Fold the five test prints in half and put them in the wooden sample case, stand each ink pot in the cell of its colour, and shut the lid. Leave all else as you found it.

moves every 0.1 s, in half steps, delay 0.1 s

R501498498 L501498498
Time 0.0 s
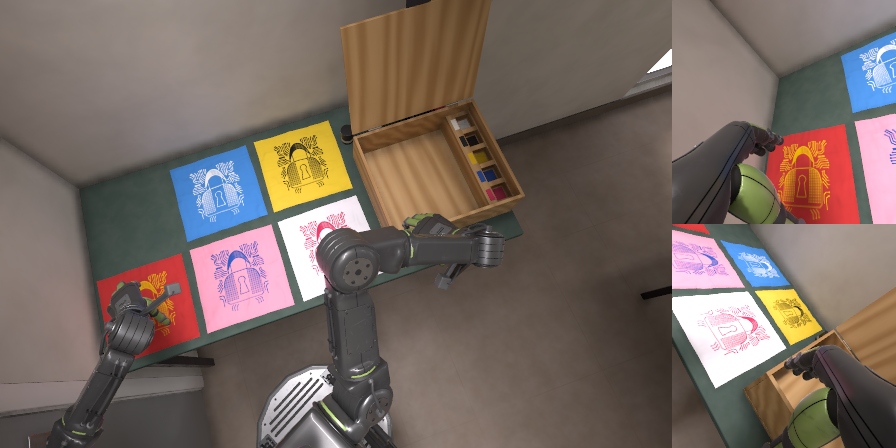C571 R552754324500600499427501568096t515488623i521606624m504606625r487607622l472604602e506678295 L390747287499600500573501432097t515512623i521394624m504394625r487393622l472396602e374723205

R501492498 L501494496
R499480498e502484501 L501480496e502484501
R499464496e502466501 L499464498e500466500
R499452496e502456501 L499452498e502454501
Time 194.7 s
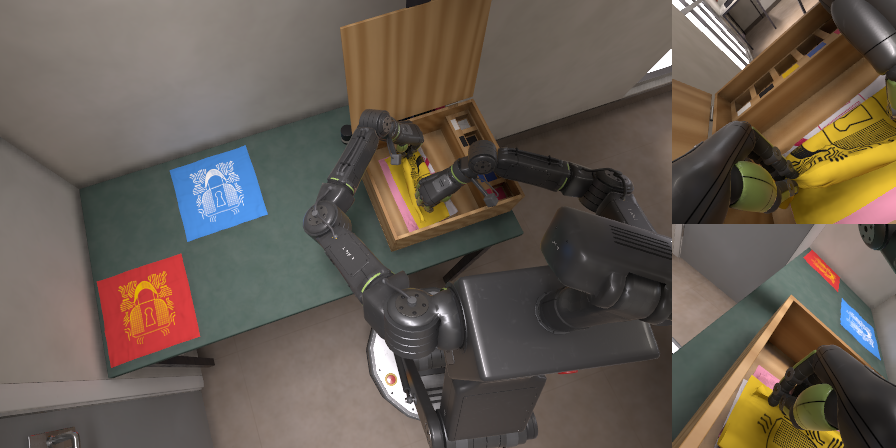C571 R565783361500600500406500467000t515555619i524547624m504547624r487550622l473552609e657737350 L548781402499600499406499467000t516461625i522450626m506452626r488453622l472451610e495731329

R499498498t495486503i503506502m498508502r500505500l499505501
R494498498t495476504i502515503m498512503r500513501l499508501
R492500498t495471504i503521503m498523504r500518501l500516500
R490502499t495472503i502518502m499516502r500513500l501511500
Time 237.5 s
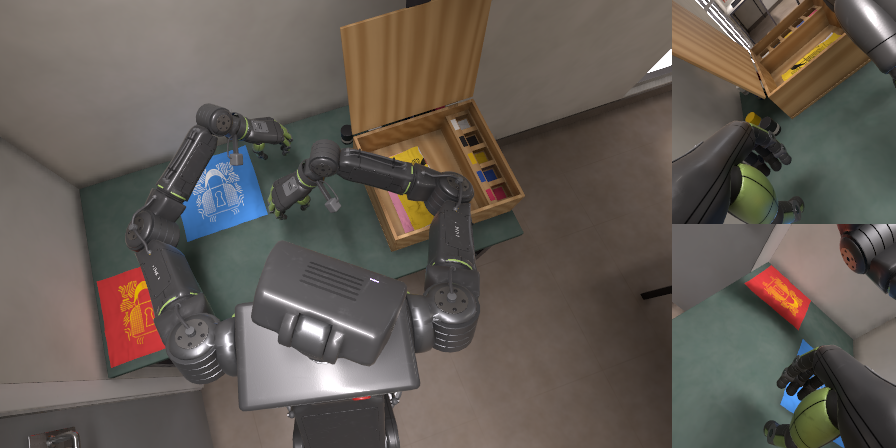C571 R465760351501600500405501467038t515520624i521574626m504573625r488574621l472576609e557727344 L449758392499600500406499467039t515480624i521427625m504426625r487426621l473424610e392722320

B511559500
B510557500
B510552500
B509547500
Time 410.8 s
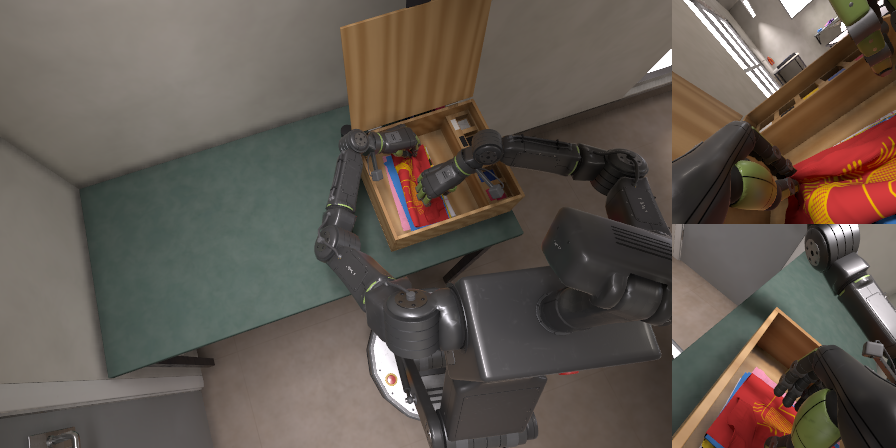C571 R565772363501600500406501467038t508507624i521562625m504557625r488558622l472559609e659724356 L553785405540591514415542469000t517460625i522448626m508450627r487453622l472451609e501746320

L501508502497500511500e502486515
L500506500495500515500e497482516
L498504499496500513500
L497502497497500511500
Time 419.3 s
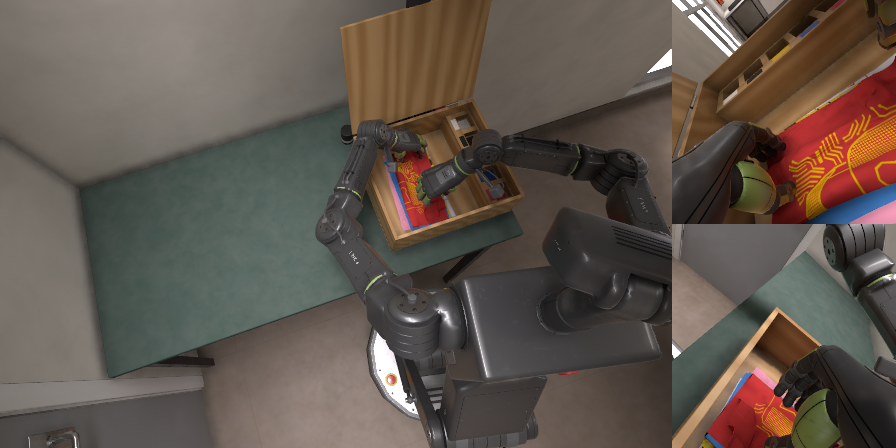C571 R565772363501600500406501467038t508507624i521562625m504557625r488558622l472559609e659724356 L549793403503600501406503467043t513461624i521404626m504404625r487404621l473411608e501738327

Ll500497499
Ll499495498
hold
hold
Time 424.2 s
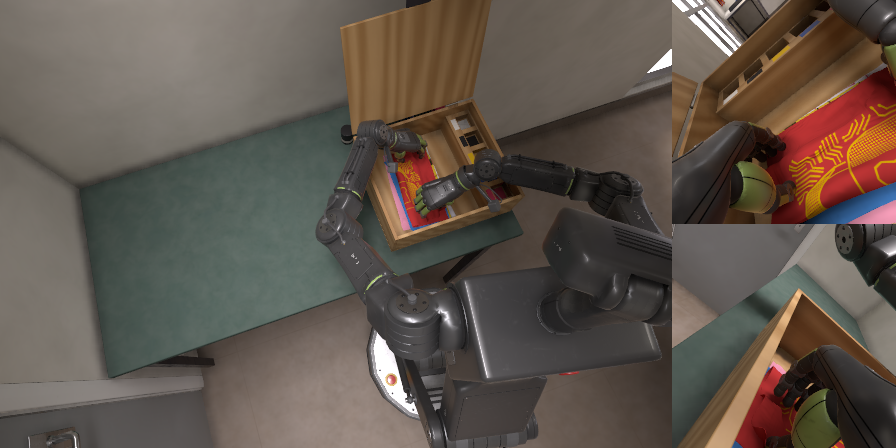C571 R566791361485599495407485467038t508507624i521562625m504557625r488558622l472559609e663737348 L549793403503600501406503467043t513461624i521404626m504403625r487404621l472405607e501739327

R501502498
hold
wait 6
R501500498
hold
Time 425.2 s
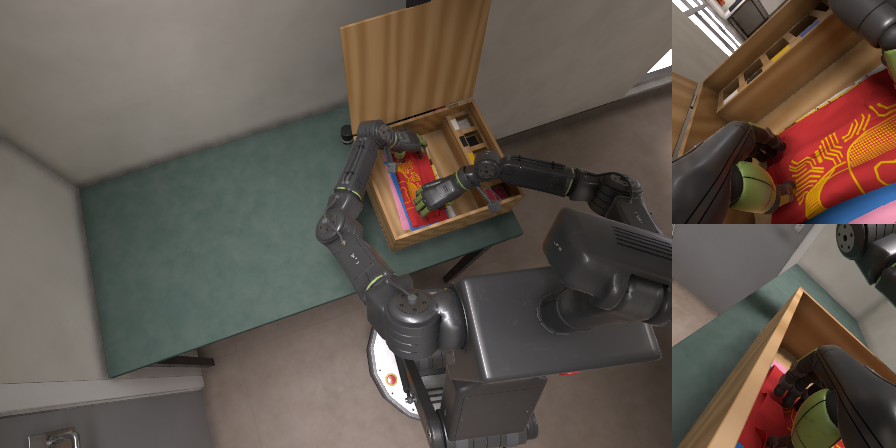C571 R566792361485599495407485467038t508507624i521562625m504557625r488558622l472559609e663737348 L549793403503600501406503467043t513461624i521404626m504403625r487404621l472405607e501739327

R501500498
hold
R501500498
hold
R500500500
R500500500
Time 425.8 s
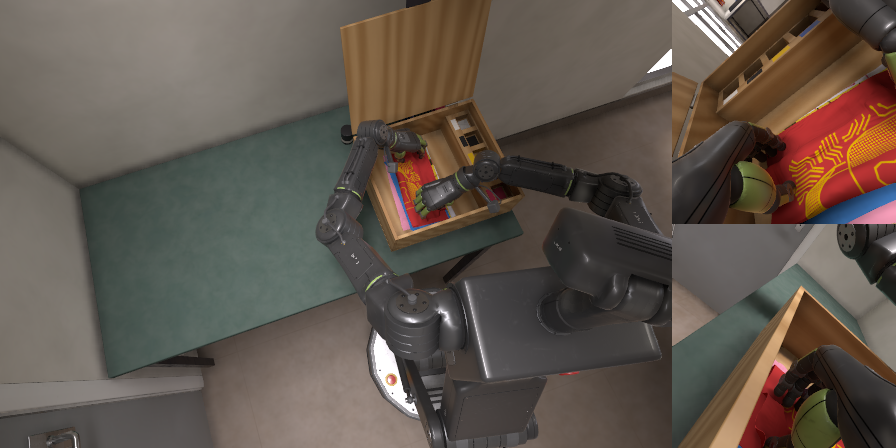C571 R565793361485599495407485467038t508507624i521562625m504557625r488558622l472559609e662738348 L549793403503600501406503467043t513461624i521404626m504403625r487404621l472405607e501739327

R501500498
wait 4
R504500495
R504498493
R505498491
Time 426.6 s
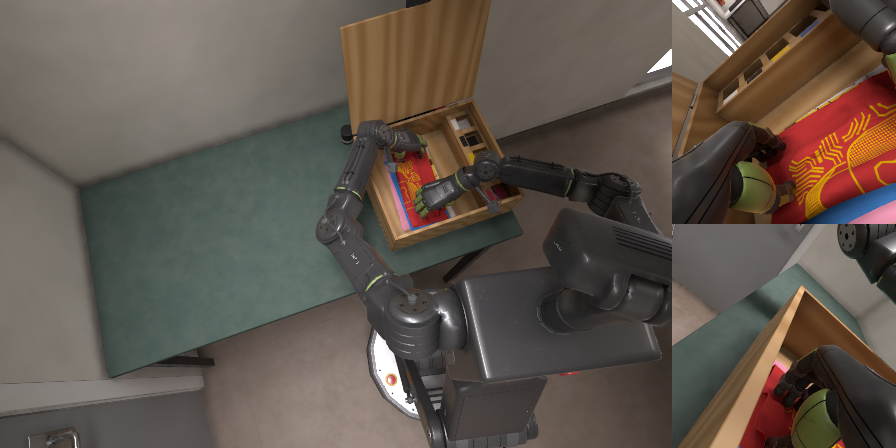C571 R566793360486599495407485467038t508506624i521562625m504557625r488558622l472559609e663738348 L549793403503600501406503467043t513460624i521403626m504403625r487404621l472405607e501739327

R505500491
R504500493
R504500493
R505500491
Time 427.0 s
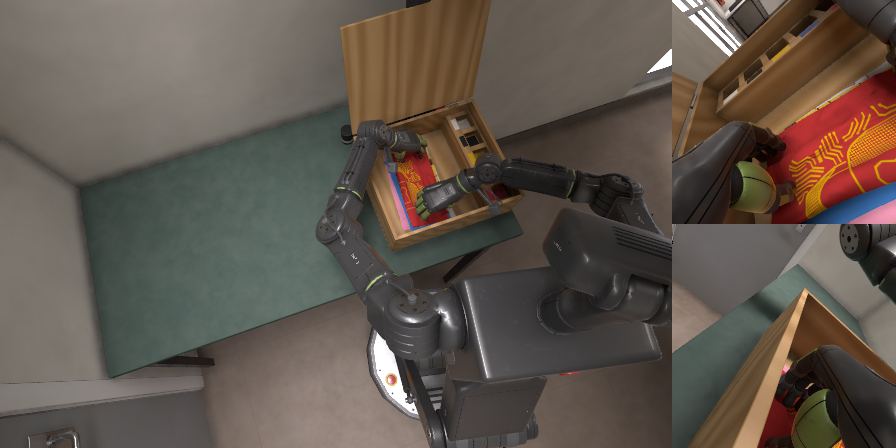C571 R566793359486599495407485467038t508506624i521562625m504557625r488558622l472559609e664738347 L549793403503600501406503467043t513460624i521403626m504403625r487404621l472405607e501739327

R505500491
R505500491
R504500493
R504498493
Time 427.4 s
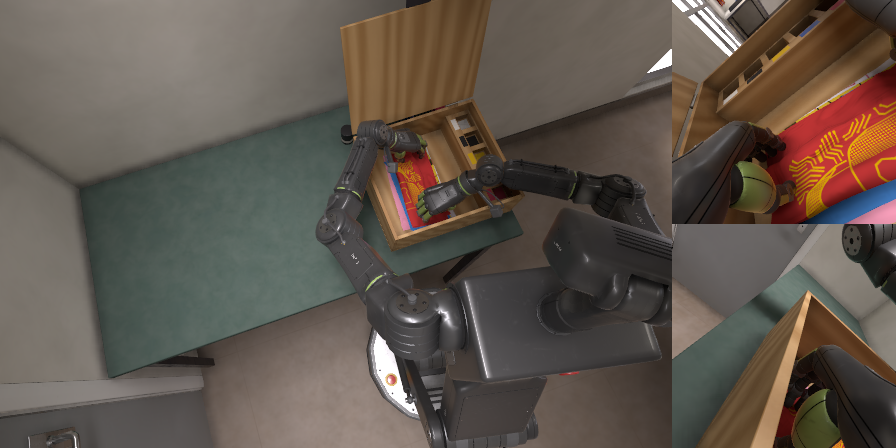C571 R567793358486599495407485467038t507507623i521562625m504557625r488558622l472559609e665738347 L549793403503600501406503467043t513460624i521403626m504403625r487404621l472405607e501739327

R503500490
R503500490
R504500493
R503500497
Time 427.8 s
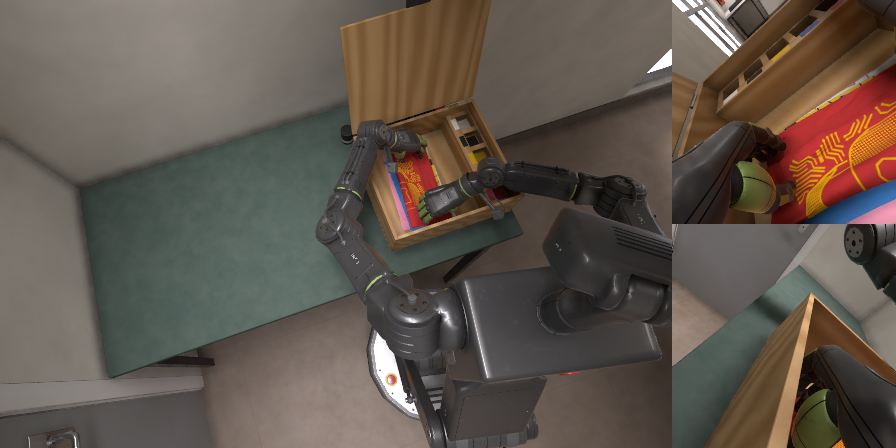C571 R568793356486599495407485467038t507506623i521562625m504557625r488558622l472559609e666738346 L549793403503600501406503467043t513461624i521404626m504403625r487404621l472405607e501739327

hold
hold
R501494498501500496500 L502498499
R501490498502500492500 L502492499499500502500
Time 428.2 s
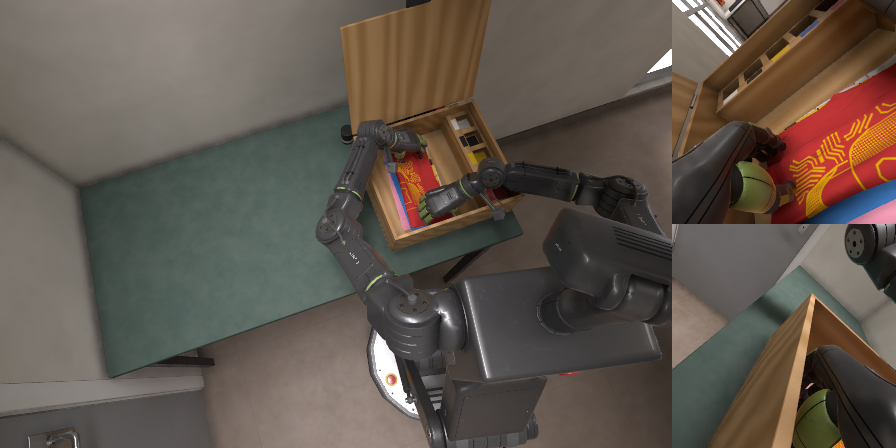C571 R568793356486599495407485467038t507507623i521562625m504557625r488558622l472559609e666738346 L549793403503600501406503467043t513460624i521404626m504403625r487404621l472405607e501739327

R499484498503500489500 L502486499
R499476498505500485500 L501478498499500504500
R497470497507500483500 L501470498
R499468498507500485500 L501464496499500504500
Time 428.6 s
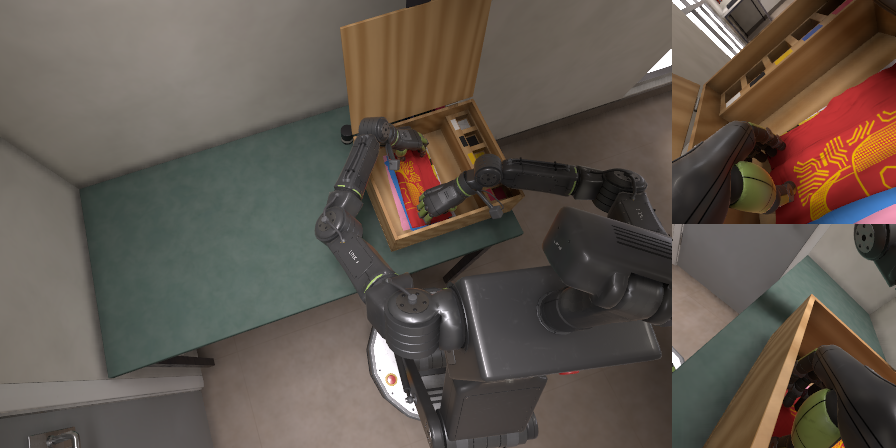C571 R568789356497600499406497467038t508506624i521562625m504557625r488558622l472559609e663733351 L549789404501600500406501467044t513461624i521403626m504403625r487404621l472405607e501737328

R501472498 L501470496
R501484498
hold
L501498498
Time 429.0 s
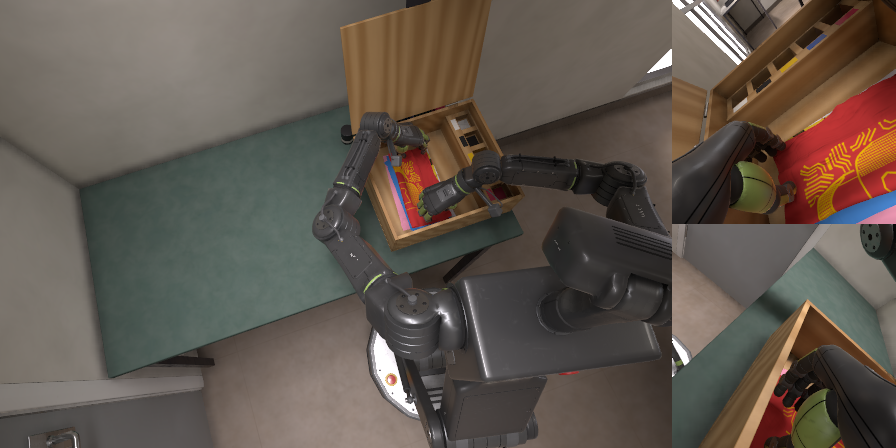C571 R568785356501600500406501467038t508506624i521562625m504557625r488558622l472559609e662731352 L549785403500600500406499467044t513461624i521403626m504403625r487404621l472405607e500736328

L501496498
R500492500 L501492496
R499486502 L501484496
R498478506 L502476494
R499474510 L504470495
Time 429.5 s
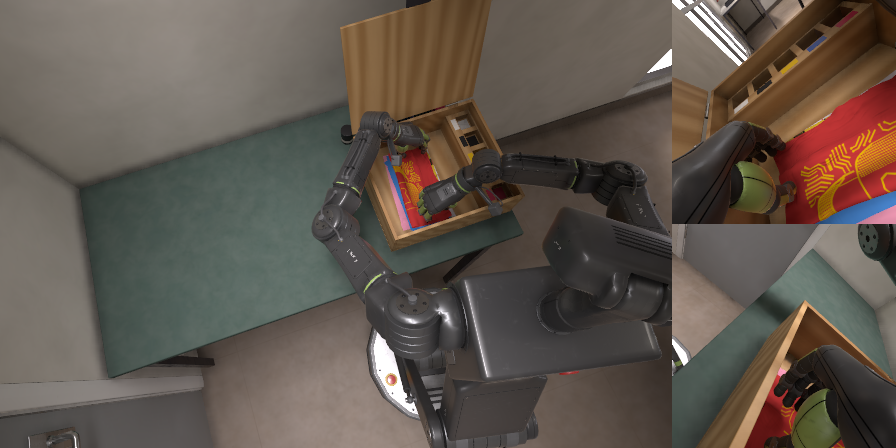C571 R568784357501600500406501467038t508506624i521562625m504557625r488558622l472559609e662730352 L549784403500600500406499467044t513461624i521403626m504403625r487404621l472405607e499735328

R498468512 L504466493
R497464511 L504462493
R496462513 L502460492
R498464514 L502460492
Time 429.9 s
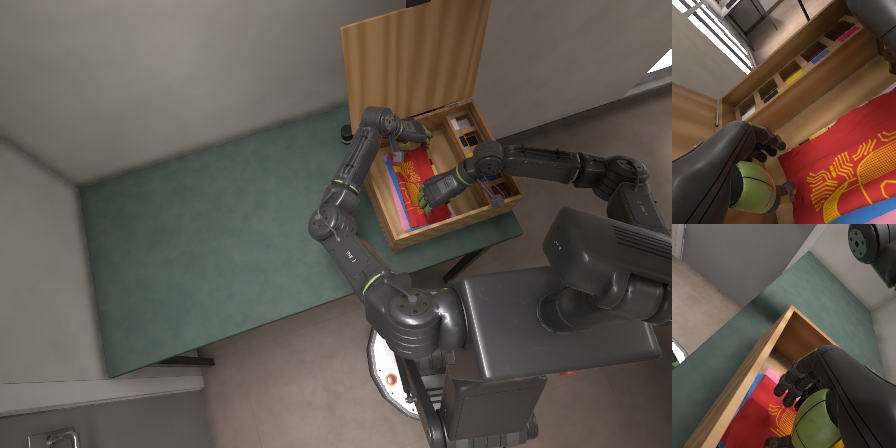C571 R567776360500600500406500467038t508506624i521562625m504557625r488558622l472559609e661726355 L550776402500600500406499467044t513461624i521403626m504403625r487404621l472405607e497733328

R498464514 L504460493
R497464511 L504460493
R497468511 L504464493
R499472510 L504470495
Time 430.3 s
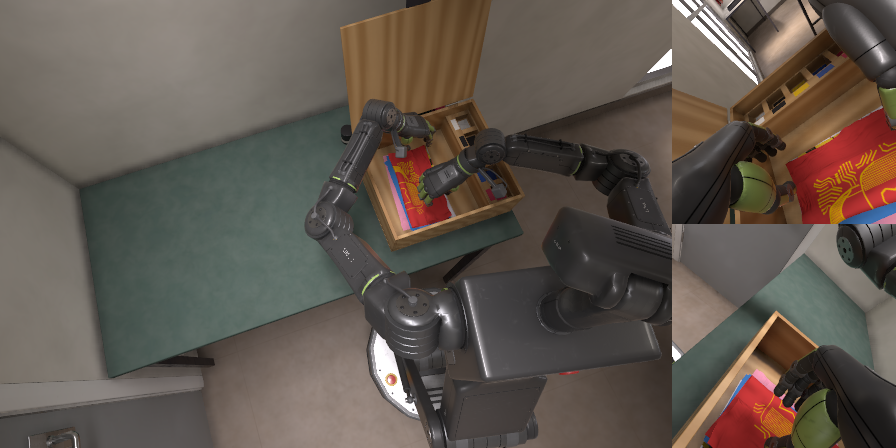C571 R566769363500600500406500467038t508506624i521562625m504557625r488558622l472559609e660724356 L550769401500600500406500467044t513461624i521403626m504403625r487404621l472405607e495731329

R500478506 L504476495
R499484504 L502484494
L501490496
hold
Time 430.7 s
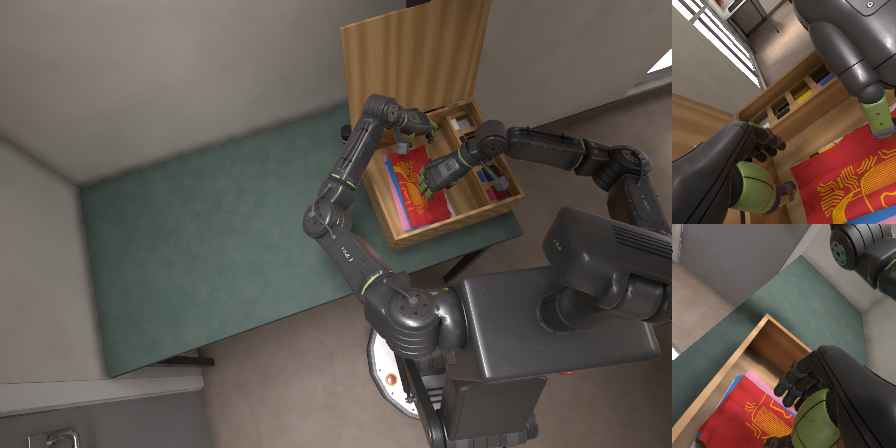C571 R565765365500600500406500467038t508506624i521562625m504557625r488558622l472559609e659721357 L551764400500600500406499467044t513461624i521403626m504403625r487404621l472405607e495729329

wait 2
Lt500502500
Lt500514502i501497499m500498500r500509500l500501500
Lt501532502i502495499m501495500r500530492l502522503
Lt502537501m502493500r502553465l506549490
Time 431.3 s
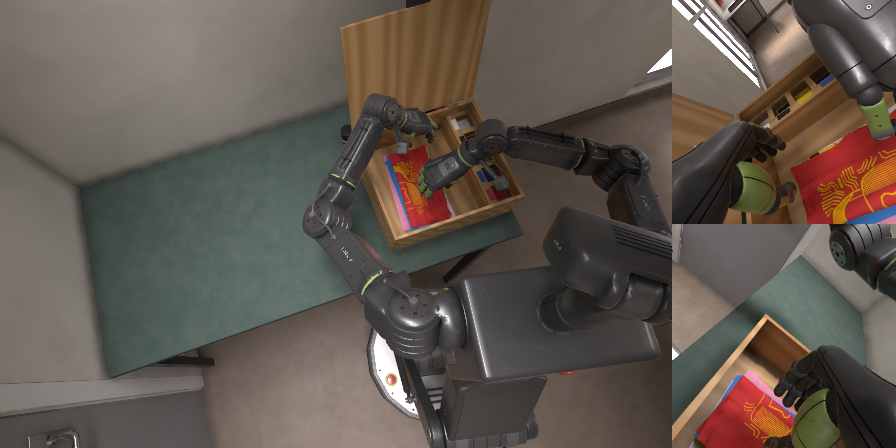C571 R565765365500600500406500467038t508506624i521562625m504557625r488558622l472559609e659721357 L551763400500600500406499467052t513468625i521401625m504402625r487409621l473407608e495729329

Lt502538497i502497500m502493500r503545449l507554463
Lr502524459l503532452
Lt501514497i501498500l501508463
Li500497499l500499487
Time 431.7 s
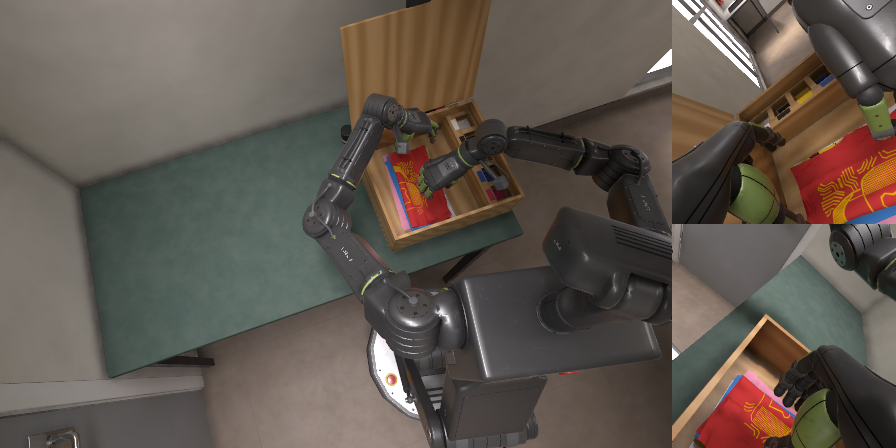C571 R565765365500600500406500467038t508506624i521562625m504557625r488558622l472559609e659721357 L551763400500600500406500467097t515509624i523397625m506394625r490460572l479463569e495729329

Lr500500498l501501497
Lt500499500i500501500m500501500r500499495l500499498
R507496498502502501500 L495496496t500488501i500511500m500512500l500499497
R513492500502506501500 L486494492500496500500
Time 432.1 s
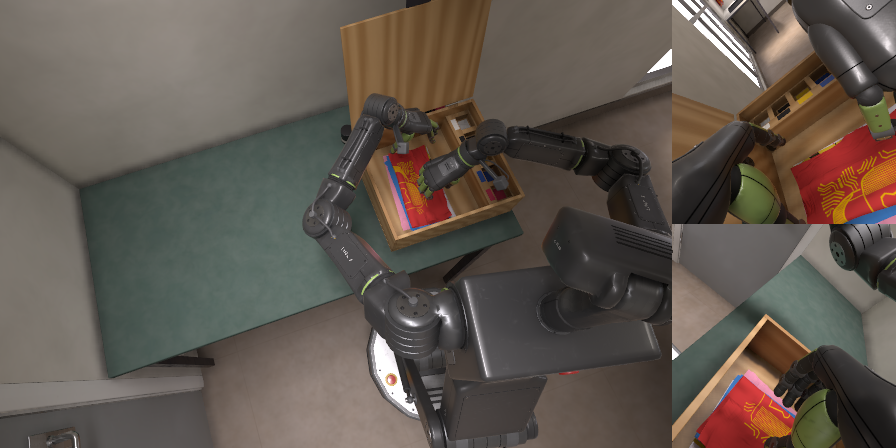C571 R565765365500600500406500467038t508506624i521562625m504557625r488558622l472559609e659721357 L551763400500600500406500467097t515511623i523399626m506395625r490460568l479462561e494729329

R523486501500512500500 L475492486500492500500t500485501i500508499m500512500
R533482502500518500500 L462488482500490500500t500488500i501509499m500512500
R541478502500522500500 L450486479499488498500t500493501i500502501m500503500
R547476504500524500500e551478490 L443488474499486498500t500482499i500510500m500509499r500500497l500500498
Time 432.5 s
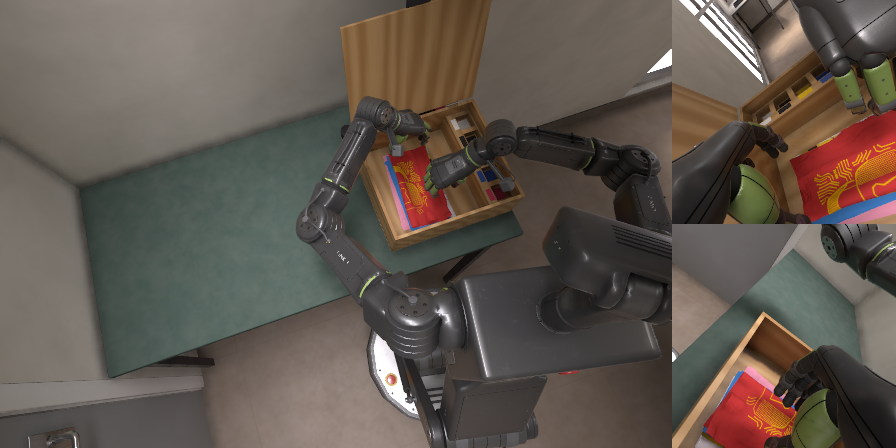C571 R570762365500600500403500475038t508506624i521562625m504557625r488558622l472559609e664720356 L545762398500600500408500462072t515496624i523409625m506409625r490460566l479461559e490729326

R551476505500526500500e552480487 L439490473498486499500t500496500i500502500m500502500r501500500l501500500
R553476506500528500500e554488481 L439492473498486499500t501485498i500509499m500509499r500500498l500500499
R555478506500528500500e553488478 L439492473498484499500t500506500i500499500m500501500r500500501l500500501
R555480506500526500500e551484478 L437494473498484499500i500499500l500500501
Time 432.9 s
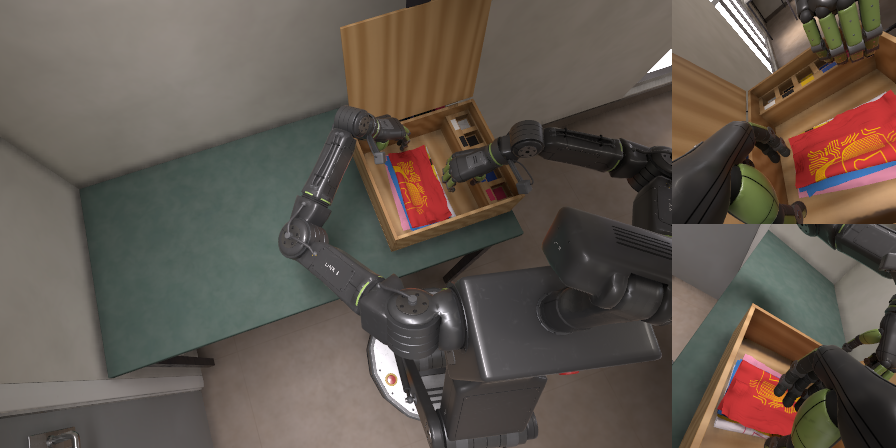C571 R582757367500600501400500498038t508506624i521562625m504557625r488558622l472559609e680716351 L530760392501600499413501451050t516482624i524418625m506417625r490460565l479461558e478728314

R553480506500526500500 L437494473498484499500
R555482506500528500500 L438496471498484499500
R555484504498528499500 L438496471499486498500e466484454
R555488504498526499500 L438498471499486498500
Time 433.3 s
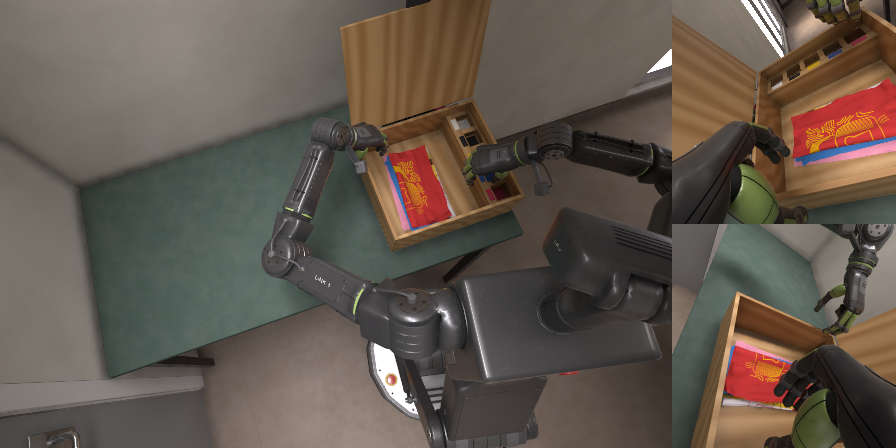C571 R594753368500600501402500519038t508506624i521562625m504557625r488558622l472559609e691713345 L516759386502600498420501441060t515490624i524416625m506416625r490460566l479461559e470726304

R557488505500526500500 L437500473498484499500
R557490505500528500500 L438502471498484499500
R557490505500528500500 L436504470498484499500
R558490507500526500500 L436508470498484499500
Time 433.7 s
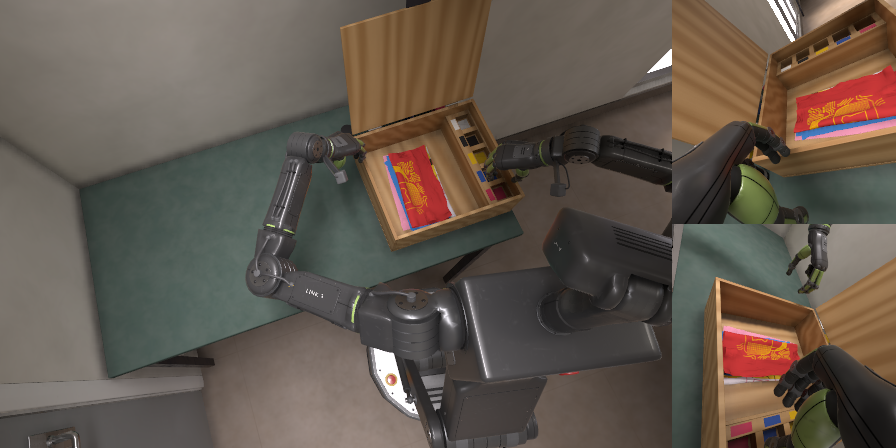C571 R606751370500600500408500539038t508506624i521562625m504557625r488558622l472559609e701710336 L502760380504600497427501432060t515490624i524416625m506416625r490460566l479461559e464722293

R559490505500526500500 L436512470498484499500
R559492505501528498500 L437514468498486499500
R559492505501528498500 L437518468498486499500
R559492505498526499500 L437522468498484499500
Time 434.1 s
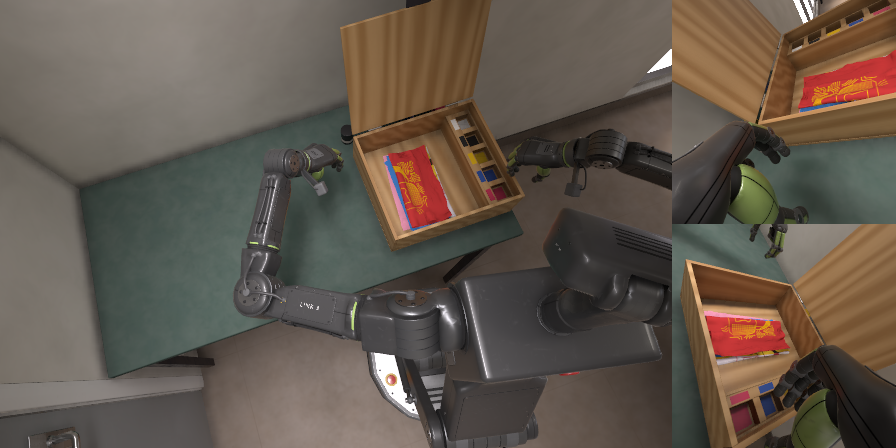C571 R619749371501600500418500557038t508506624i521562625m504557625r488558622l472559609e709706327 L488763374505600496436501424060t515490624i524416625m506416625r490460566l479461559e460718283

R561494506498526499500 L437524468500484500500
R563494507500528500500 L437524468500484500500
R558496507500526500500 L440524469498486499500
R551496505500522500500 L446524471498488499500
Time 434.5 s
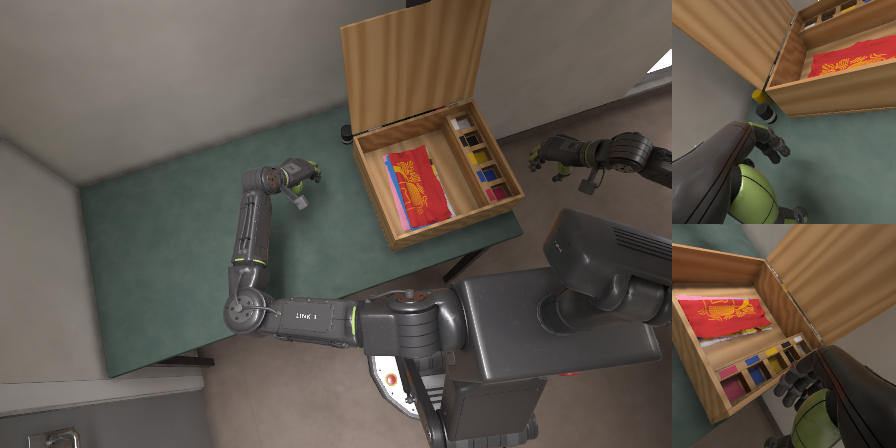C571 R633748372501600500431501573038t508506624i521562625m504557625r488558622l472559609e716702316 L474769367506600496445501416060t515490624i524416625m506416625r490460566l479461559e458714275

R541498504500518500500 L459520477498490499500
R530498503500512500500 L470514482500492500500
R518498501500508500500 L482506490
R509498498 L495500496500498500500
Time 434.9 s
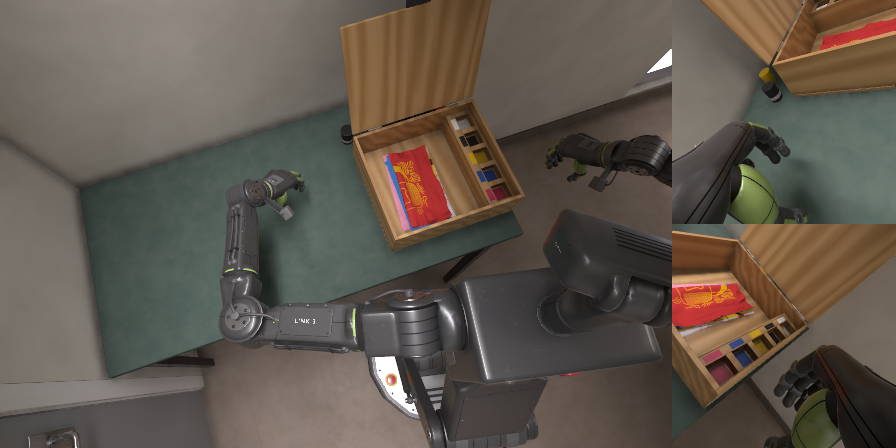C571 R640748373501600500440501580038t508506624i521562625m504557625r488558622l472559609e718700312 L466773363507600496451500413060t515490624i524416625m506416625r490460566l479461559e457712272

L501498498
hold
hold
B500502496
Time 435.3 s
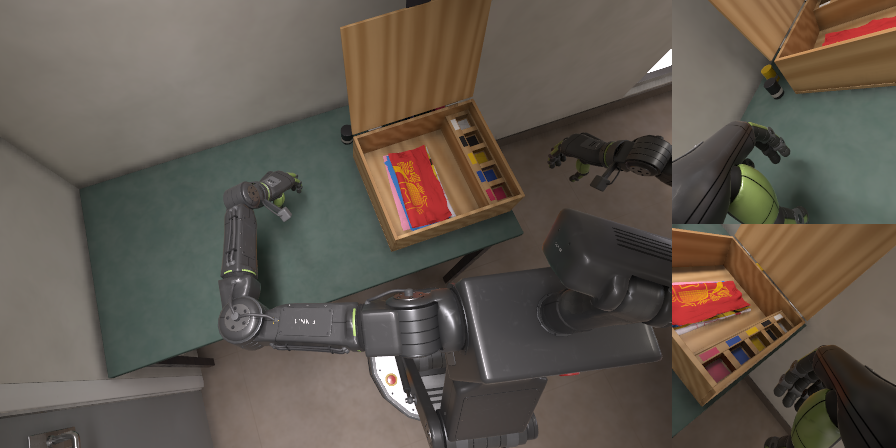C571 R641748373501600500441501581038t508506624i521562625m504557625r488558622l472559609e718700311 L465773363507600496452500412060t515490624i524416625m506416625r490460566l479461559e457712272

B499509484
B499518468
B499526454
B499532443
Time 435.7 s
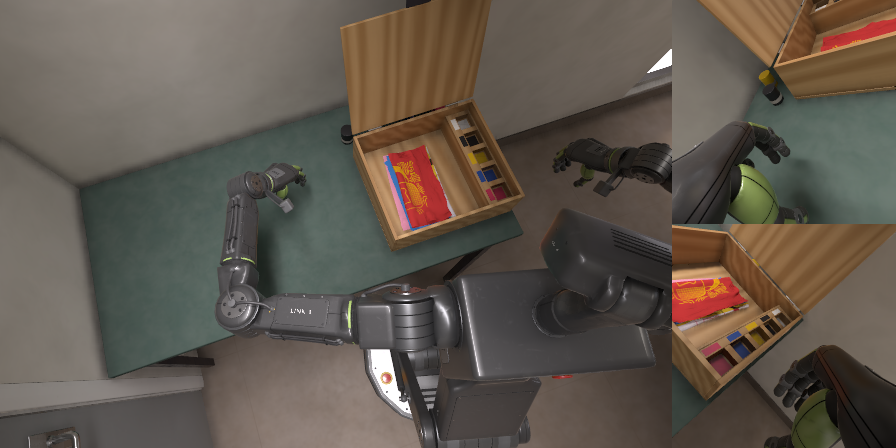C571 R644748369500600500447501585038t508506624i521562625m504557625r488558622l472559609e716700304 L467772370507600496446500416060t515490624i524416625m506416625r490460566l479461559e454712278

B499537436
B499540431
B499540430
B499537433
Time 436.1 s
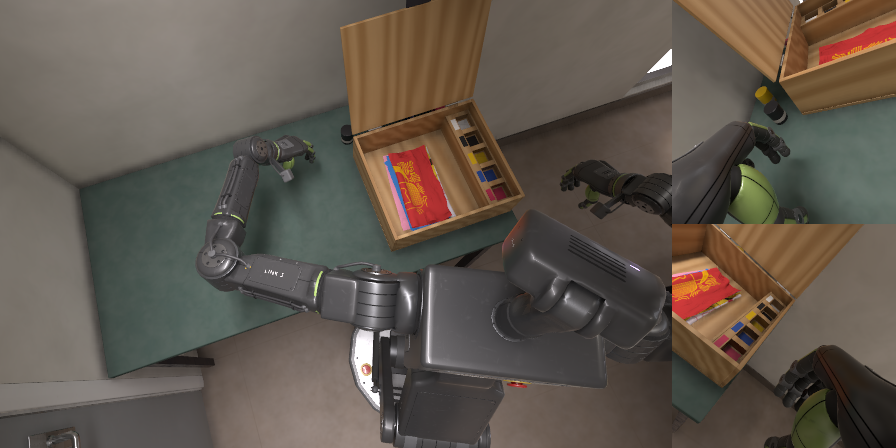C571 R646747354501600500464501593038t508506624i521562625m504557625r488558622l472559609e705700278 L473773391506600494430500428060t515490624i524416625m506416625r490460566l479461559e443712302

B500533440
B500528450
B499521463
B499513477
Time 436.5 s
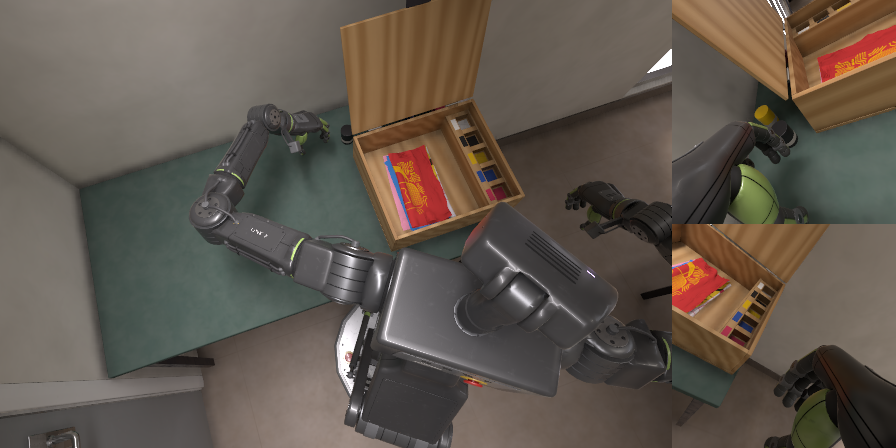C571 R646747342501600499481501598038t508506624i521562625m504557625r488558622l472559609e691700255 L482773408505600493419500441060t515490624i524416625m506416625r490460566l479461559e437712327

hold
hold
hold
hold
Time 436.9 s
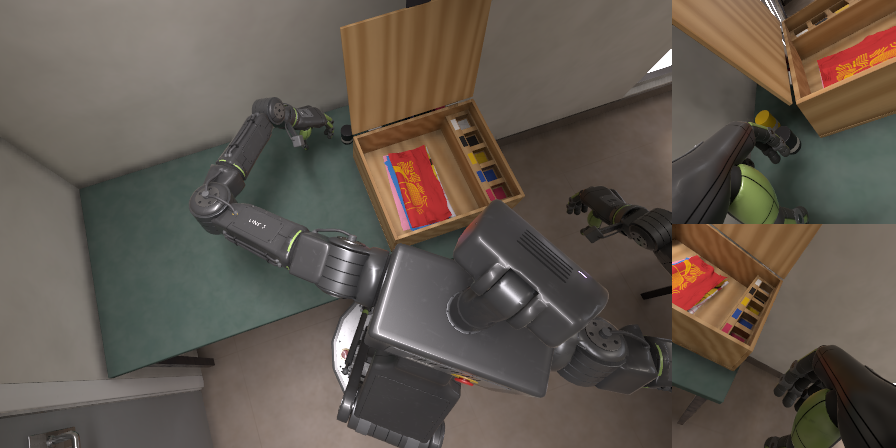C571 R647748340500600499484501599038t508506624i521562625m504557625r488558622l472559609e687700250 L484773410505600493418500443060t515490624i524416625m506416625r490460566l479461559e436712332

hold
L503500503
R499498498 L510500509
L518502516502500501500
